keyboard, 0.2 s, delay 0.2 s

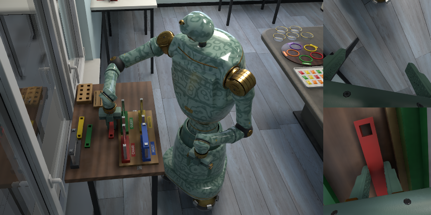R -247 1230 1216, 0 100 0, 100 0 7, 25. L 215 1344 1026, 0 100 0, 81 0 -59, 110. Base. Camera 2029, 1 67 74, 100 -2 0

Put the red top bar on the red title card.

R> d5 r42 s9 x25
